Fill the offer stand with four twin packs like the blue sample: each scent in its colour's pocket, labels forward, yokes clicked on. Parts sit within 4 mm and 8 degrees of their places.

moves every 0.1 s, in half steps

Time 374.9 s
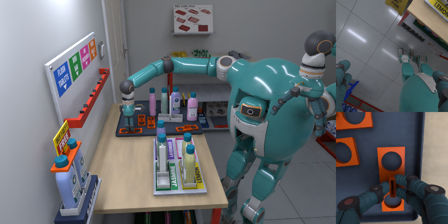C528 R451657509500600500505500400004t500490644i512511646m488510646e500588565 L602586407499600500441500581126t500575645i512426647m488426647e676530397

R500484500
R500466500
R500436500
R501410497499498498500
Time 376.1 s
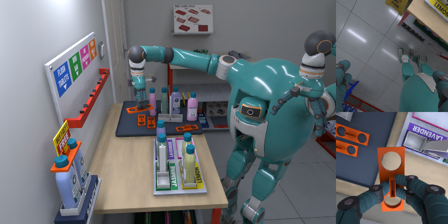C528 R471611487501600499547499412003t500490644i512511646m488510646e498572554 L602586407499600500441500581126t500575645i512426647m488426647e676531396

R582474400499446498500e495486425
R582480400499446498500e500472423
R582484400500446500500e505472419
R583490399500446500500e506486410
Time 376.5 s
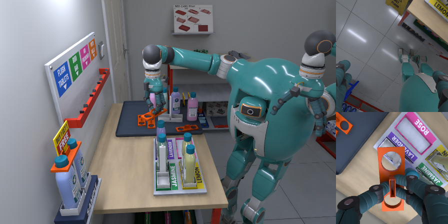C528 R489607465501600500579499438003t500490644i512511646m488510646e498567537 L602586407500600500441500581126t500575645i512426647m488426647e676530397

R583486399499444498500e513492405
R583490399499444498500e521484404
R583490399497446499500e532474404
R580498403499448498500e536484405
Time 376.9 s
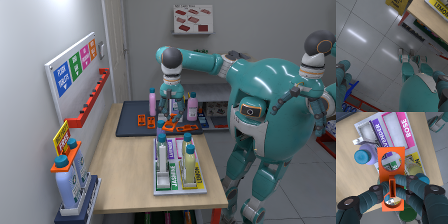C528 R505604446502600500596498471003t500490644i512511646m488510646e503564516 L602586407499600500441500581126t500575645i512426647m488426647e676530397

R571506413499452498500
R558518428500462500500
R538518453498476501500
R519520478498488501500
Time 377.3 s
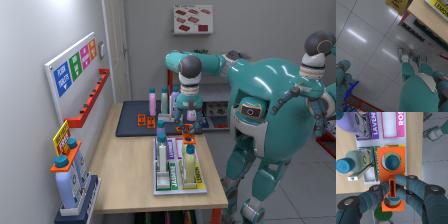C528 R521607428502600501600497505003t500490644i512511646m488510646e510565500 L602586407499600500441500581126t500575645i512426647m488426647e676530397

R506514493
hold
hold
R497506499499498498500
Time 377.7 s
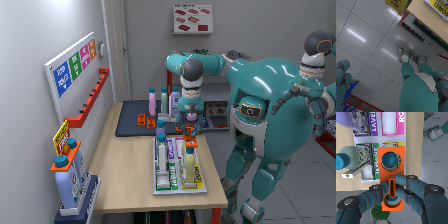C528 R522609427502600500600497507003t500490644i512511646m488510646e510566499 L602586407499600500441500581126t500575645i512426647m488426647e676530397

R497510497499496496500
R497514499
R498516501
R498520501
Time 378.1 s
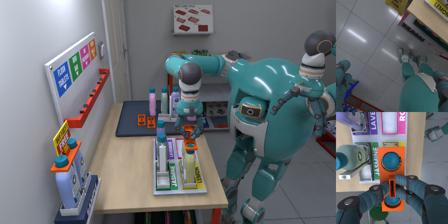C528 R521612427504600500600496508003t500490644i512511646m488510646e509568500 L602586407499600500441500581126t500575645i512426647m488426647e676531396

R500524500
R502528499
R502526499
R500514500
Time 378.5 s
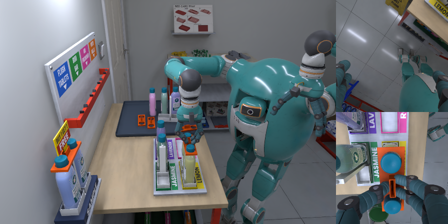C528 R521617427504600500600496508003t500490644i512511646m488510646e508571500 L602586407499600500441500581126t500575645i512426647m488426647e676531396

hold
hold
R500508500
R500514500
R500520500
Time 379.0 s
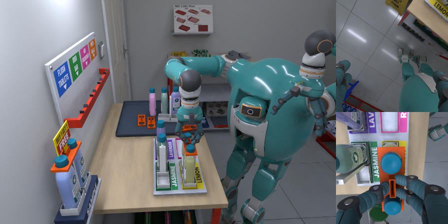C528 R521618427504600499600496508003t500490644i512511646m488510646e508571500 L602586407499600500441500581126t500575645i512426647m488426647e676530397

R500526500
R500530500
R500534500e496510501
hold
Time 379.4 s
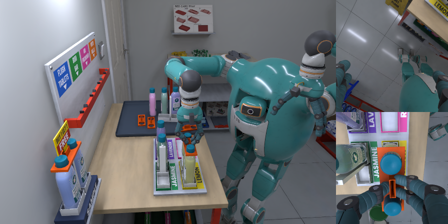C528 R521618427504600499600496508003t500490644i512511645m488510646e508571500 L602586408500600500441500581126t500575645i512426647m488426647e676530397

hold
R500520500
R500510500
R500498500
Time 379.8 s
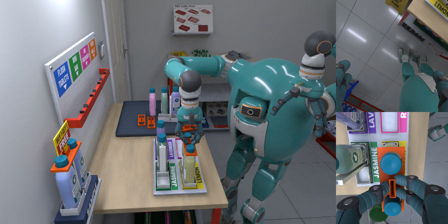C528 R521618427504600500600496508003t500490644i512511645m488510646e508571500 L602586407500600500441500581126t500575645i512426647m488426647e675531396

R500488500
R500486500
hold
hold
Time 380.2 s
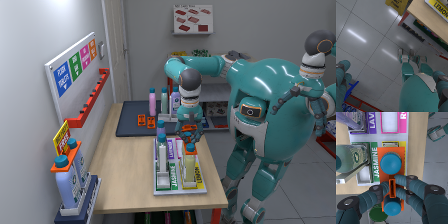C528 R521617427504600500600496508004t500490644i512511646m488510646e508570500 L602585407499600500441500581126t500575645i512426647m488426647e676531396

hold
hold
R500504500
R501510502501500497500t500515493i500488495m500487495
Rt500505498i500496499m500496499
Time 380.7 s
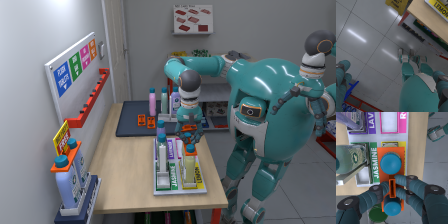C528 R521618427505600500600495508004t500490644i512511646m488510646e508571500 L602585407499600500441500581126t500575645i512426647m488426647e676531396

Rt500499500i500501500m500501500
Rt500498500i500502500m500502500
Rt500498499i500502499m500502499
hold
Ri500501500
Rm500501500
Rt500496500i500504500m500505500
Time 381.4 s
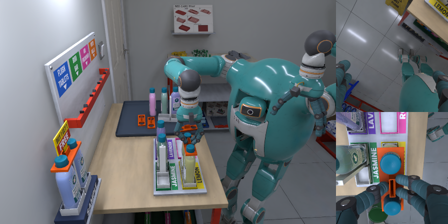C528 R521617427505600500600495508010t500487644i512514646m488513646e508571500 L602586407499600500441500581126t500575645i512426647m488426647e676531396

R500492500t500494501i500505500m500506500
R500480500i500505501m500505501
R500466500t500496501
R500460500
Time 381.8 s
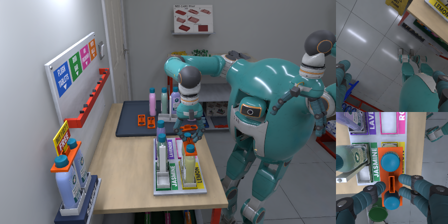C528 R521613427505600500600495508021t500481645i512519646m488519646e509569500 L602586407499600500441500581126t500575645i512426647m488426647e676531396

R500466500
R502476499
R500486500
hold
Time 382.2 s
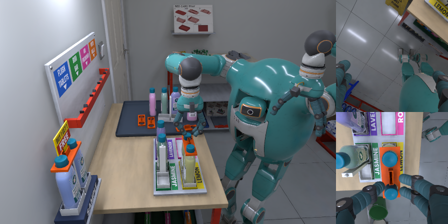C528 R522607427505600500600495508022t500480645i512519647m488519647e510566499 L602586407499600500441500581126t500575645i512426647m488426647e676531396

hold
hold
B500501499
B502505495
B504511490
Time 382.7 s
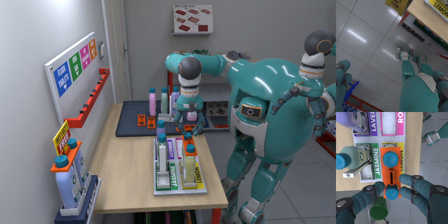C528 R521607427505600500600495507022t500480645i512519647m488519647e510566499 L601585407499600499442500581126t500575645i512426647m488426647e675531395

B506517484
B508522479
B510526475
B512530472
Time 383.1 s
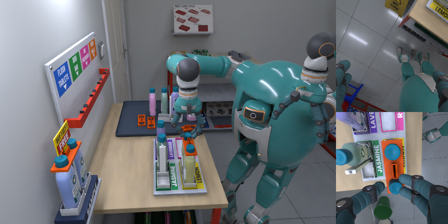C528 R520607424505600500600495501022t500480645i512519647m488519647e513566496 L598586399499600500447500585126t500575645i512426647m488426647e671531383

B513532469
B513534467
B513535466
B513535466
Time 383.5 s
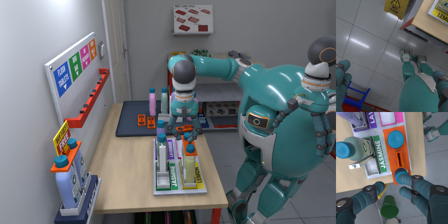C528 R516608418505600499599495490022t500480645i512519647m488519647e517566492 L591586384499600500456500590126t500575645i512426647m488426647e663531363

B513534467
B513532469
B512529472
B510526476
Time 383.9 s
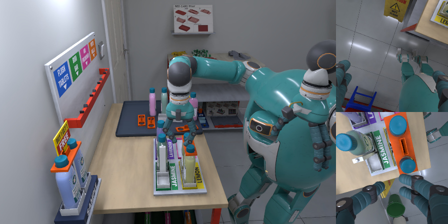C528 R512608413505600499598495481022t500480645i512519647m488519647e520566487 L584586373499600500465500594126t500575645i512426647m488426647e654531345

B508521480
B506516484
B504511489
hold
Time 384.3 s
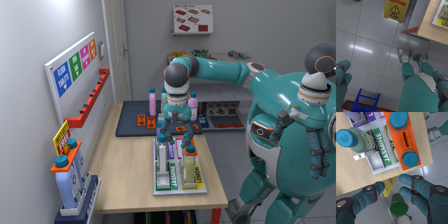C528 R510608411505600499597495477022t500480645i512519647m488519647e521566484 L580586368499600500469500595126t500575645i512426647m488426647e648531335

hold
hold
hold
hold
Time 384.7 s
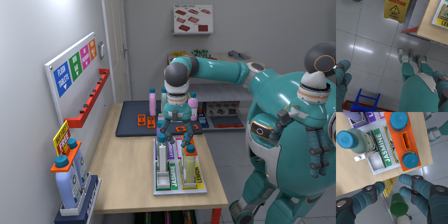C528 R510607412505600499597495477022t500480645i512519647m488519647e521566484 L581585369499600500469500595126t500575645i512426647m488426647e648531335

R499500513500502500500t500498501i500502500m500502500
R498498533500504500500t500489501i500510500m500510500
R493496565500506500500t500489500i500511500m500511500
R492496591500508500500
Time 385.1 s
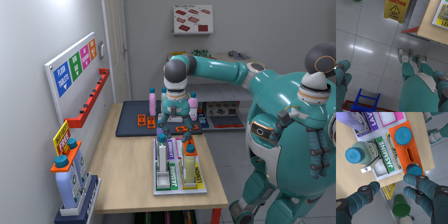C528 R509607419505600499597495475037t500472646i512526647m488526647e520566491 L581586368499600500469500595126t500575645i512426647m488426647e648531335

R490496613500512500500
R489496627501512502500e504496623
R488494631503512501500e516494625
R490494630502514499500e524498619
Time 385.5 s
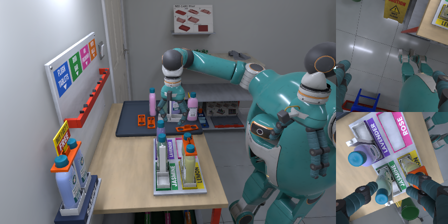C528 R507606445503600498594497466045t500469645i512530647m488530647e520566517 L580586368499600500469500595126t500575645i512426647m488426647e648531335

R490494630502514499500e534500616
R488496631502514499500e545498611
R488494631500512500500
R490494630500512500500
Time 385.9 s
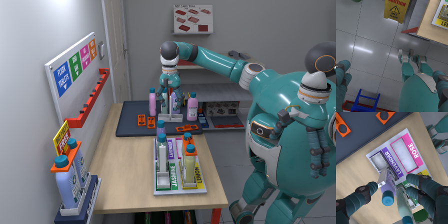C528 R504605477502600498590497456045t500469645i512530647m488530647e529566542 L581585368499600500469500595126t500575645i512426647m488426647e648530335

R490498630503514501500
R488494631503514501500
R488494631502512499500
R488494631502514499500
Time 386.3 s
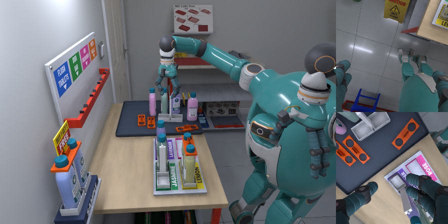C528 R501604503502600498585498448045t500469645i512530647m488530647e544565561 L580586368499600500469500595126t500575645i512426647m488426647e648530335

R488494629503514501500
R488494629501512502500
R488496631501512502500
R489496628503514501500
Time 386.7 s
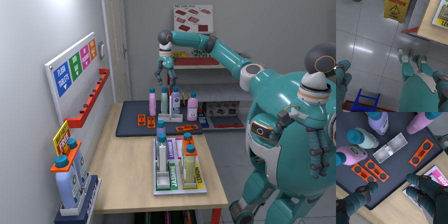C528 R498603534500600498579498438045t500469645i512530647m488530647e559562571 L581586368499600500469500595126t500575645i512426647m488426647e648530335

R490502624503514501500
R490512613503512501500
R493530586503508501500
R494546558500506500500
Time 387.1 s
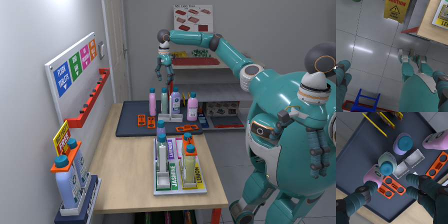C528 R495607556500600499574499432045t500469645i512530647m488530647e567560574 L581586368499600500469500595126t500575645i512426647m488426647e648530335

R497546531500504500500
R499536513
R499518503
R500506500
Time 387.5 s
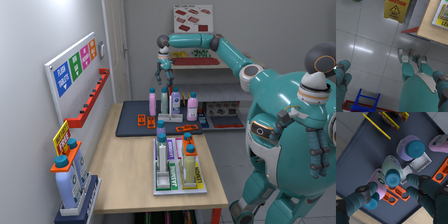C528 R495613559500600499573499432045t500469645i512530647m488530647e568560574 L581586368499600500469500595126t500575645i512426647m488426647e648530335

hold
hold
R500510500
R500520500t500504500i500496500m500496500
R500526500t500507499i500494499m500494499
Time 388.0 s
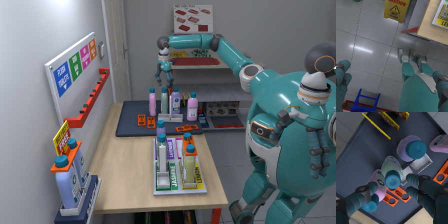C528 R495616559500600499573499432043t500469645i512530647m488530647e568560575 L581586368499600500469500595126t500575645i512426647m488426647e648530335

R498528501t500502500i500497500m500497500
R500526500t500508500i500491500m500490500
R500522500t500503500i500497500m500497500
Rt500514496i500489497m500489497
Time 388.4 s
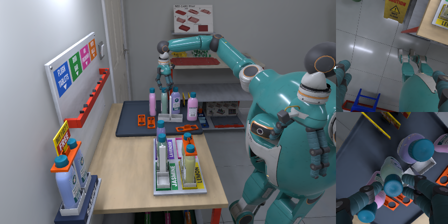C528 R495621559500600499573499431028t500477645i512522647m488522647e568561575 L580586368499600500469500595126t500575645i512426647m488426647e648530335

Rt500504500i500495500m500495500
R500500500t500498501i500500501m500499500
Rt500508498i500494498m500493498
Rt500520491i500485494m500485494
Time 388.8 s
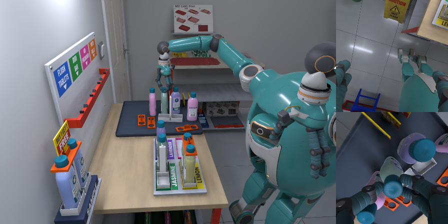C528 R495621559500600499573499431024t500479645i512520646m488520646e568561575 L581586368499600500469500595126t500575645i512426647m488426647e648530335

Rt500527486i500479491m500479491
Rt500525487
Rt500525488i500479492m500479492
hold
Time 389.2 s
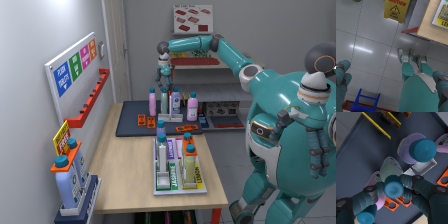C528 R495622559500600499573499431020t500482644i512519646m488519646e568561575 L580586368499600500469500595126t500575645i512426647m488426647e648530335

hold
R500484500
R499466498
R501436497501500502500
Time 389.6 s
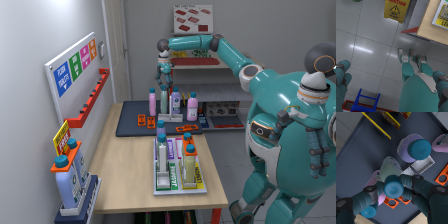C528 R495617559500600499573499432020t500482644i512519646m488519646e568560575 L580586368499600500469500595126t500575645i512426647m488426647e648530335

R504412494
R508402482501500504500
R510406460500500506500
R513412433499500509500
